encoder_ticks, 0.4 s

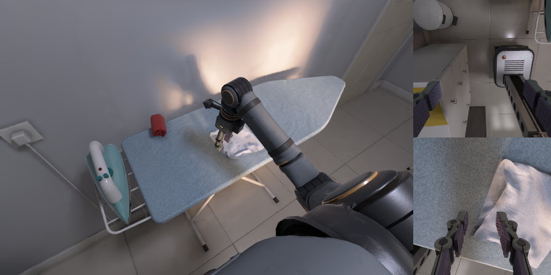R joints 11 31 108 36 -109 -6, 470 -324 937, 10 5 -99, 30 -96 -2, 40. L joints 0 137 117 134 -71 19, 402 337 1197, 0 0 -100, 0 -100 0, 106. Torso joints 771. Camera 119 -40 1501, 54 -33 -77, -52 -85 0
2168,2403,3271,2460,805,1974,40,2053,3610,3379,3574,1241,2265,106,771

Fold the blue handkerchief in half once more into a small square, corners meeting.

2135,2376,3285,2416,788,2162,40,2052,3610,3379,3574,1241,2264,106,771
